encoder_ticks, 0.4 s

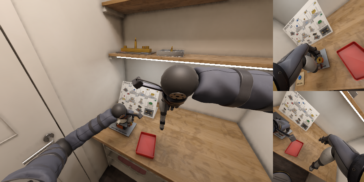R joints 116 15 -84 111 81 -96 95, 439 35 383, 0 0 -100, 100 0 0, 96, tips 15 -12 123, 21 106 124, 4 106 125, -13 107 122, -28 104 102. L joints 35 43 -31 119 31 -94 47, 531 242 161, 1 0 -100, -99 -12 -1, 21, tips 16 -29 124, 24 -65 125, 6 -64 125, -10 -42 56, -22 -41 51. Torso joints 774. Base. Camera 134 34 653, 81 33 -48, 38 -93 0
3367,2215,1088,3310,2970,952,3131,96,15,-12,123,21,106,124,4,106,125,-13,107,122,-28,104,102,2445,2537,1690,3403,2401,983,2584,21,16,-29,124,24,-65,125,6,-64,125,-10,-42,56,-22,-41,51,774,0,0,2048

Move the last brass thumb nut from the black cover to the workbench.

3367,2215,1087,3311,2969,952,3132,96,15,-12,123,21,106,124,4,106,125,-13,107,122,-28,104,102,2329,2518,1615,3390,2257,1071,2674,6,17,-40,121,23,-60,124,6,-58,123,-10,-43,56,-21,-41,51,774,0,0,2048
